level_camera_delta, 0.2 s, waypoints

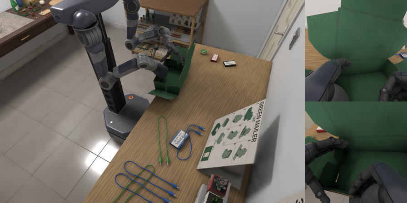R 28 786 924, 3 66 75, 86 37 -36, 1, tips 14 34 123, 22 45 122, 3 56 126, -12 59 121, -28 59 109. L 90 771 950, -27 65 -71, -92 5 39, 96, tips 15 29 113, 21 -122 114, 4 -123 114, -13 -125 110, -29 -120 90. Base. Camera 848, -4 77 63, 100 5 0

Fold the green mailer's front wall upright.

R499501501501500501499t506523491i499495497m502485492r500498499l500497499 L501511499495499492500t500500500i500500500m500500500r492499499l509503502 B500500500
